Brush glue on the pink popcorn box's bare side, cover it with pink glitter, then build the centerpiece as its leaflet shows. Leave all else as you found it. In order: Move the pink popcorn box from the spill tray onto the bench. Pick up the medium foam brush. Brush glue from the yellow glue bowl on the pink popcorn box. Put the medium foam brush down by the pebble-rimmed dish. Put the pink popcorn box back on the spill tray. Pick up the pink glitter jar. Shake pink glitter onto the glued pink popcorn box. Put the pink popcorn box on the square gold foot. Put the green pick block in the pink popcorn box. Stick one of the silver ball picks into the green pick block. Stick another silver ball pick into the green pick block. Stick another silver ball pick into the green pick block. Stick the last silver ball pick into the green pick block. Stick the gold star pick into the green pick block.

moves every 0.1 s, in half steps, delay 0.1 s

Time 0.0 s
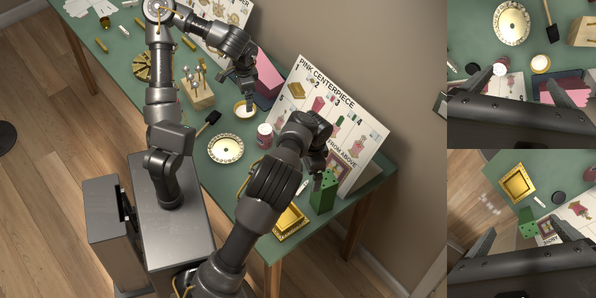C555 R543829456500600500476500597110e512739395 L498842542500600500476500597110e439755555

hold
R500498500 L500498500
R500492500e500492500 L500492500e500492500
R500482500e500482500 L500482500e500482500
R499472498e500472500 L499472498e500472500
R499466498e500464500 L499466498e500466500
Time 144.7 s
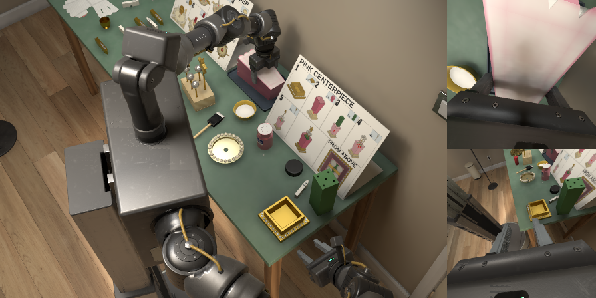C555 R536826396456557570585500553045e546748299 L517879598501600499582500558086e484775556

L499510498
L497512499
L500500500
hold
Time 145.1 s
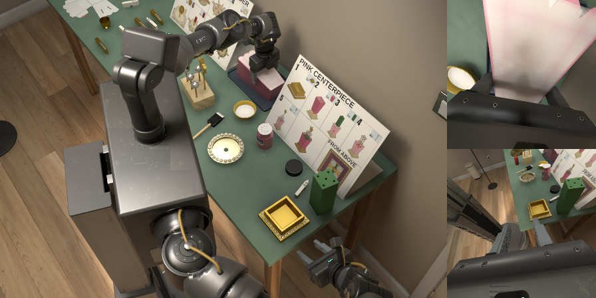C555 R536826396456556570585500553045e546748299 L517880598501600500581500558087e484777555

hold
hold
hold
hold
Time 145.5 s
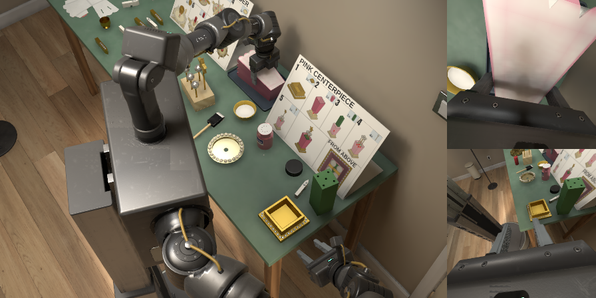C555 R536826397456557570585500553045e546748299 L517880598501600499581500559087e484776555

L500500500500500500518
hold
hold
hold
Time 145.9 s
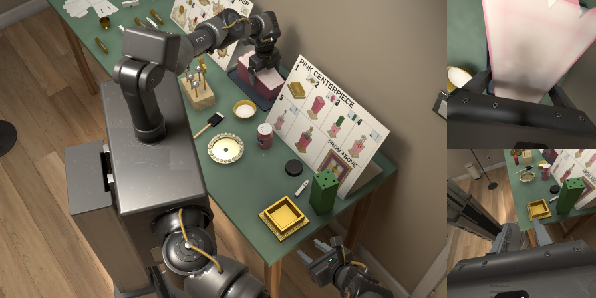C555 R536826396456557570585500553045e546748299 L517880598501600499581500559104e484776555

hold
hold
L500470500
L497438497
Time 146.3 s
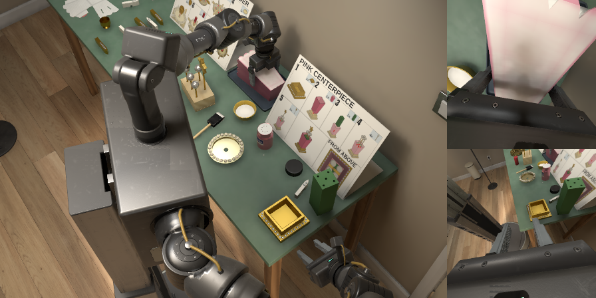C555 R536827396456556570585500553045e546748299 L517879598500600499581500558104e483774557

L485408491
L469404476499504498500
L465424460500520489500
L469456446501540480500
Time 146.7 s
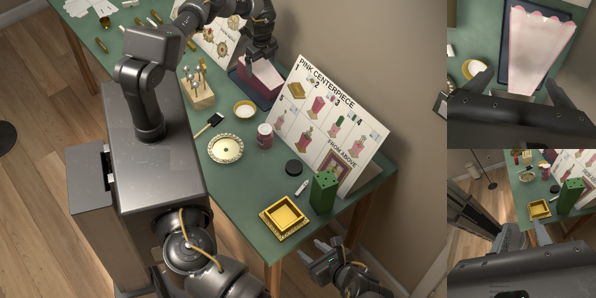C555 R536826396456556570585500553045e546748299 L513861594504600500584497554104e465757570

L480482439501552476500
L489494440501556471500
L492502443503558471500
L493502445507558469500
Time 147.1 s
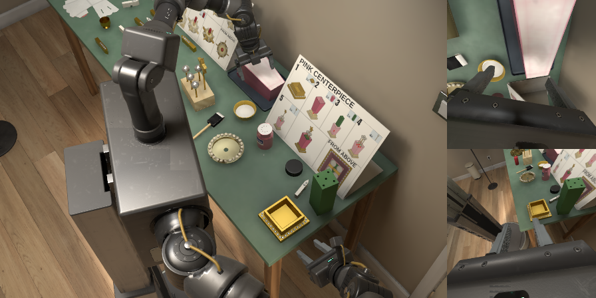C555 R536826396456556570585500553045e546748299 L510859582522598498596479519104e446753574

L492502443511558469500
L490500444515556468500
L493500445517554467500
L493500445519554466500
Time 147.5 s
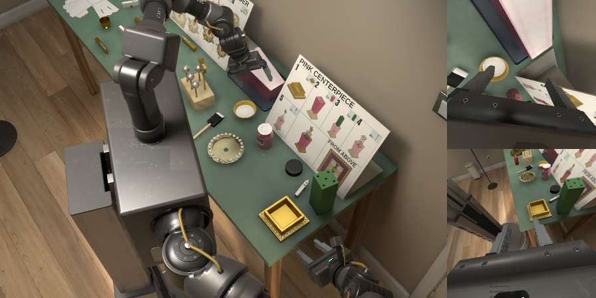C555 R536826396456556570585500553045e546748299 L508859571541591495589459478104e434752575

L491500445521552468500
L491500445525552466500
L491500445528550467500
L491502445530546466500
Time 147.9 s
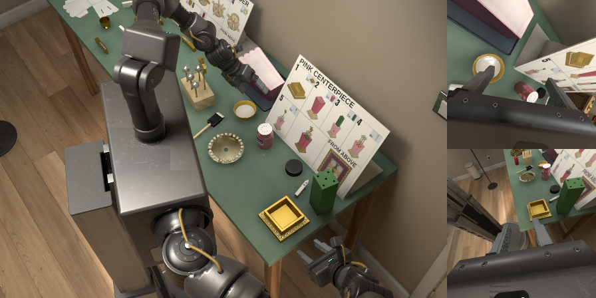C555 R536826396456557570585500553045e546748299 L507859561556582492567449446104e429752574

L491502445531544466500e501518497
L491500445533544465500e507522497
L493498447538542465500
L491500445540538465500
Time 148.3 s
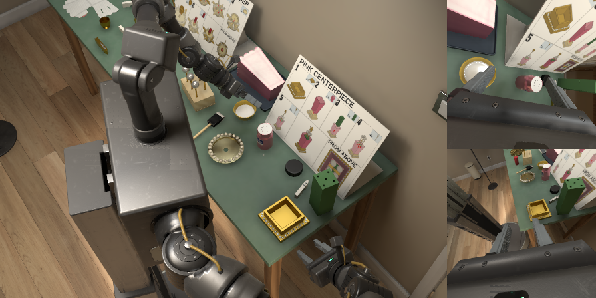C555 R536826396456557570585500553045e546748299 L505859548573568489529456415104e429757573

L490500444541536464500
L489500446541534464500
L490500448542532466500
L491500452540528466500
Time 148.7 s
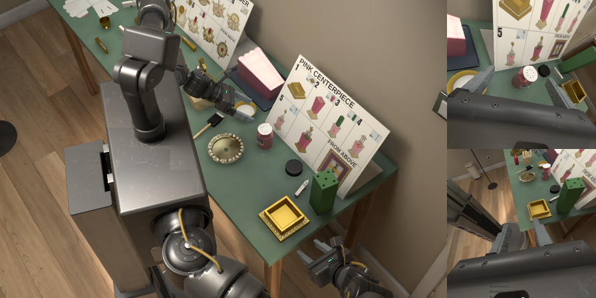C555 R536826396456557570585500553045e546748299 L503858537585552488498480402104e432767571

L494498459534520471500
L494500470526514479500
L498500484514508488500
hold
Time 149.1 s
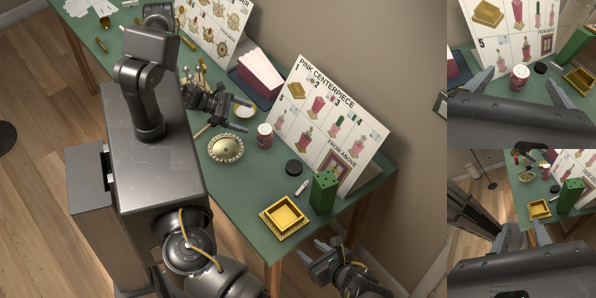C555 R536826396456557570585500553045e546748299 L501858531590541486485500401104e434776568

hold
hold
L509522496498500501483
L521548494
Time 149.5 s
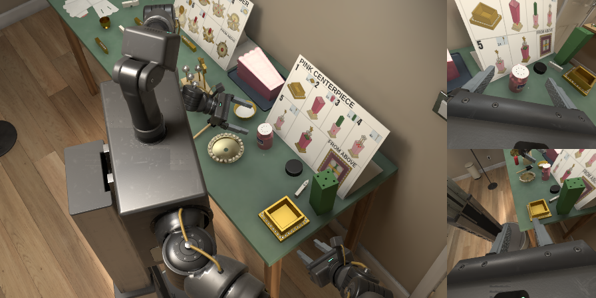C555 R536826396456557570585500553045e546748299 L502860531590540486485500401104e434777568

L533570491
L540576492501500502500
L542568492
L542552492
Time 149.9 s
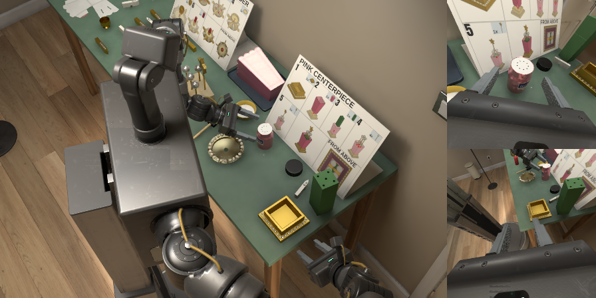C555 R536826397456557570585500553045e546748299 L510874529590541485484500401087e441790561

L538536493
L535528495
L533522495
L530518494
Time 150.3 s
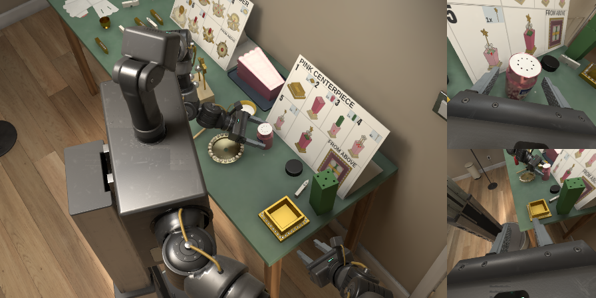C555 R536826396456557570585500553045e546748299 L517880528590541486485500401087e445795557

L518512497
hold
hold
hold
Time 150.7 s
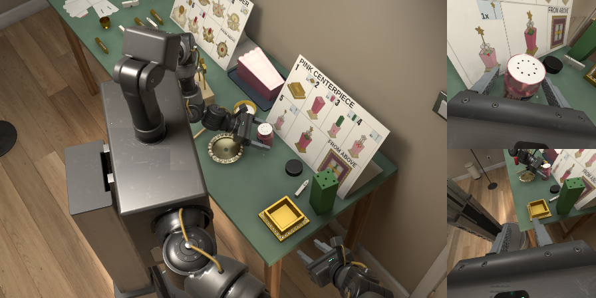C555 R536826396456556570585500553045e546748299 L520882527590541486485500401087e447796556

L500500500500500500460
L500500500500500500460
L500500500500500500460
L500500500500500500460
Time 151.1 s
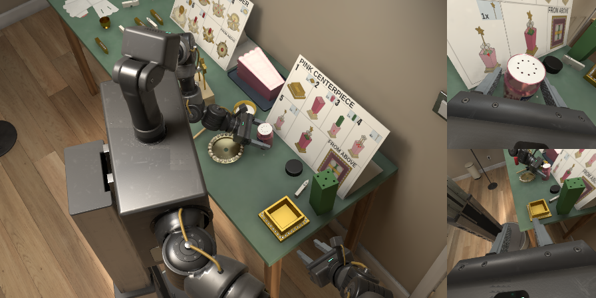C555 R536826396456557570585500553045e546748299 L520882528590541486485500401064e447796556

L500500500500500500460
L500500500500500500490
L500500500500500500490
L500500500500500500490
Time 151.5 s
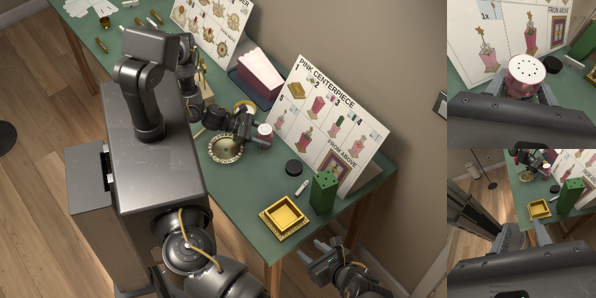C555 R536826396456557570585500553045e546748299 L520882528590541486485500401058e447796556

hold
hold
hold
hold
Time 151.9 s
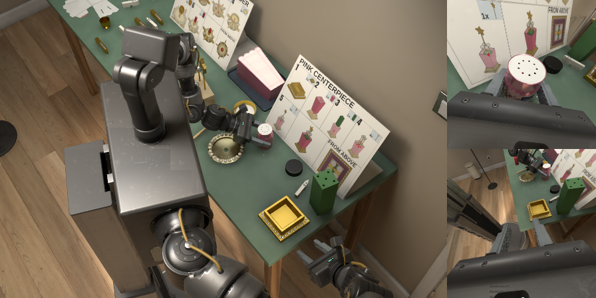C555 R536826396456557570585500553045e546748299 L520882528590541486485500401058e447796556

L500470500
L500438500
L501410502
L500400504500498500500
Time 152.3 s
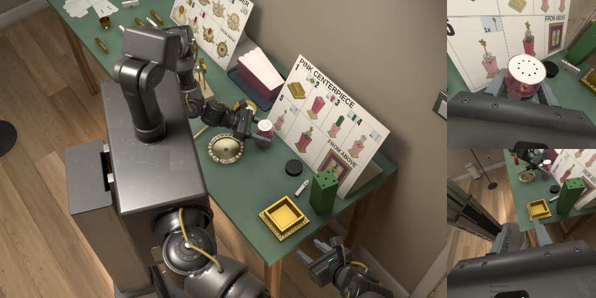C555 R536826397456556570585500553045e546748299 L520872528590541486485500401058e445788562

L503402529500494500500
L505414556500488500500
L509440585498482501500e478438526
L509462602498476501500
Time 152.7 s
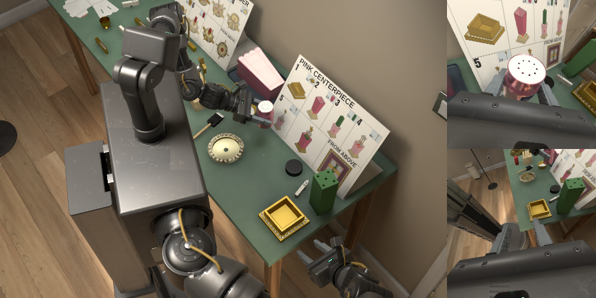C555 R536826396456556570585500553045e546748299 L520855538590542494493500400058e439773569

L511474612500474500500
L511478612501474502500
L509478613503472501500
L509478613502472499500
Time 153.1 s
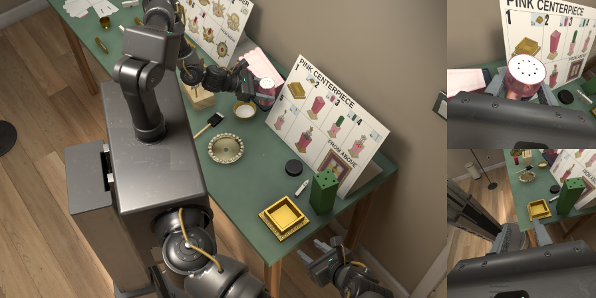C555 R536826397456557570585500553045e546748299 L523850561590543510511500401058e436766572

L507482614502472499500
L507486614500472500500
L508488611500474500500
L509488607501474497500e510492503
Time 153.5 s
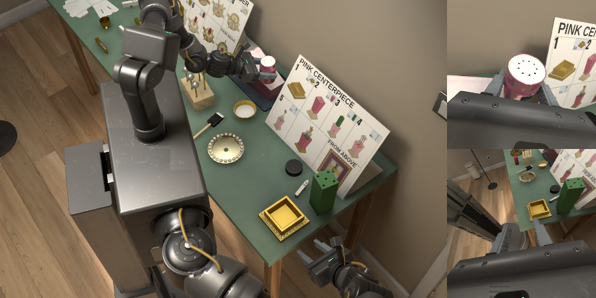C555 R536826396456557570585500553045e546748299 L524847581587542525528500404058e434764572

L506490590501478497500
L505494567502484499500
L501496534500490500500
L500498511500496500500
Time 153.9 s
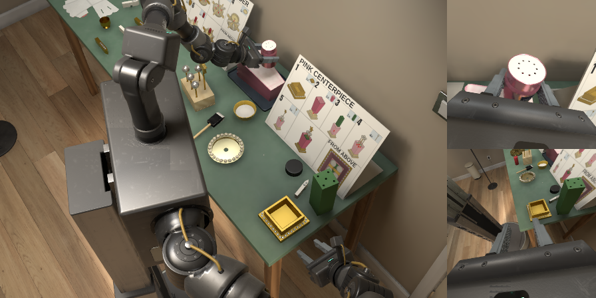C555 R536826397456557570585500553045e546748299 L526846598583541537541500409058e436763573

hold
hold
hold
L504506494482490492500
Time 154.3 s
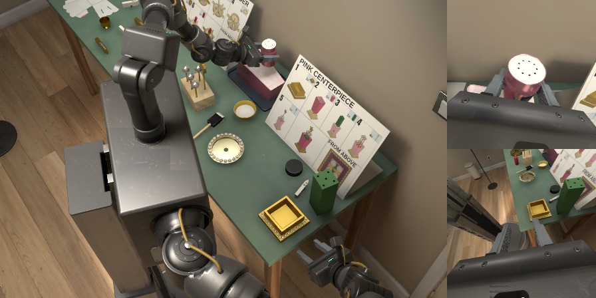C555 R536826396456557570585500553045e546748299 L525846598583541538541500409058e436763573

L507512486458480482500
L511518480438470475500
L511518480428464471500
L513514480423460469500
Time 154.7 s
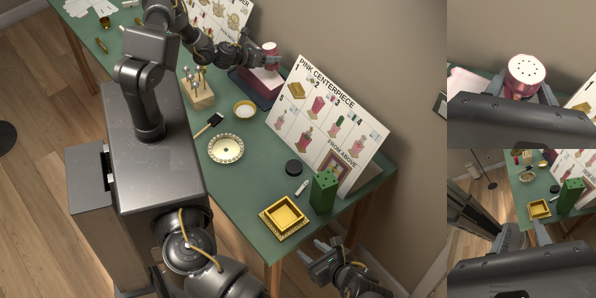C555 R536826397456557570585500553045e546748299 L527849596583542537552467422058e437765572

L514506481423460469500
L514500486421458470500e504500500
L513496490421458470500e503498501
L515494494420458468500e503498501
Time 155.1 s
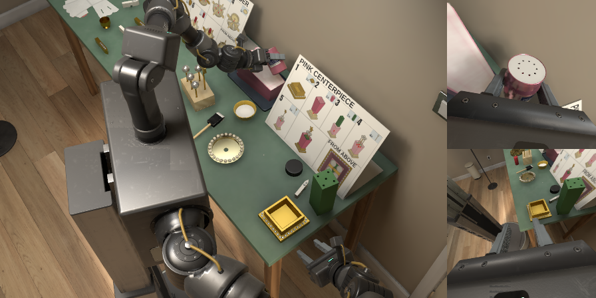C555 R536826397456557570585500553045e546748299 L531850592581545537555419478058e438767571

L513494499423456469500
L512492504423456469500
L509494507421456470500
L507494512423456469500
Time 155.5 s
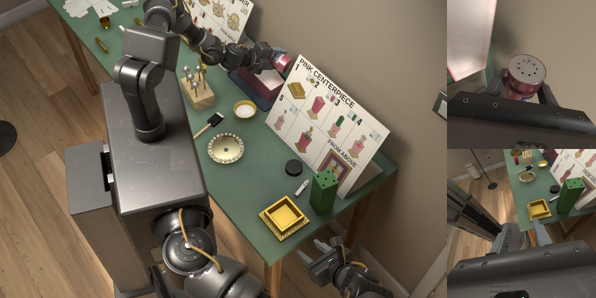C555 R536826397456557570585500553045e546748299 L533849593580547536532414540058e437767572

L504496516423454469500
L501498519423454469500
L499500520424454468500
L496504523424454468500
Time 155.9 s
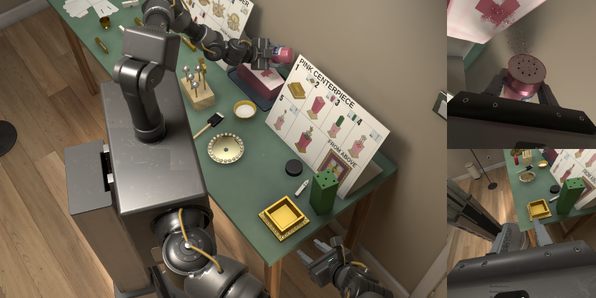C555 R536826396456557570585500553045e546748299 L534848596579549536495446584058e436767571

L493506526426454467500e502504499
L487502538437460472500
L480496547449470475500
L474494547470482484500
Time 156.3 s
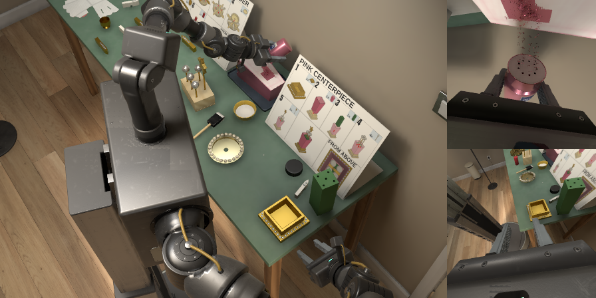C555 R536826396456557570585500553045e546748299 L531849604579549535463492593058e435767571

L476492542487490490500
L481492534496496495500
L485492526
L486492523501500497500
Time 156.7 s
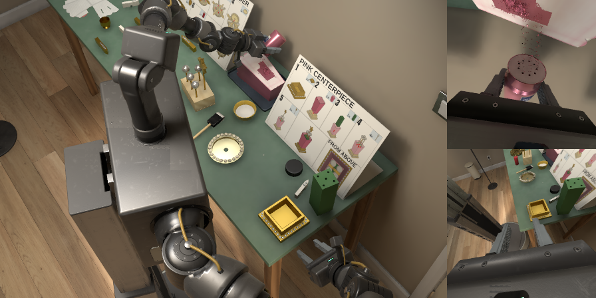C555 R536826397456557570585500553045e546748299 L528848611580548536459500591058e434767571

L487492522
L487494522
L488492524
L487494522501500497500
